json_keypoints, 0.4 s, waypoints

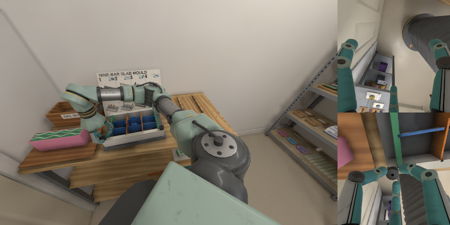R 528 -198 97, 0 0 -100, -99 -12 0, 31, tips 0 -23 146, 23 6 146, -16 16 145. L 315 303 299, 0 0 -100, 0 -100 0, 142, tips 0 82 147, 71 -41 147, -71 -41 147. Base. Head -59 40. Camera 70 -71 552, 39 -65 -65, -85 -52 0
{"right": {"points": [527.6, -197.9, 216.8, 553.3, -194.8, 96.9, 502.6, -200.9, 96.8], "thumb": [0.0, -23.3, 146.3], "index": [23.4, 6.5, 145.8], "middle": [-16.4, 16.2, 145.1]}, "left": {"points": [314.9, 303.0, 419.0, 314.6, 222.0, 299.0, 314.5, 384.1, 299.0], "thumb": [0.0, 82.0, 146.6], "index": [71.1, -41.1, 146.5], "middle": [-71.1, -41.0, 146.5]}, "base": [0.0, 0.0, 0.000], "head": [-1.024, 0.705]}

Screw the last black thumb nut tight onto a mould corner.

{"right": {"points": [424.9, -297.8, 241.0, 461.6, -292.5, 121.3, 390.1, -302.9, 120.8], "thumb": [0.0, -33.6, 146.8], "index": [30.0, 15.9, 146.8], "middle": [-28.4, 17.2, 146.1]}, "left": {"points": [314.1, 302.1, 419.4, 314.0, 221.1, 299.4, 313.9, 383.2, 299.5]}, "base": [-0.1, 0.0, 0.000]}
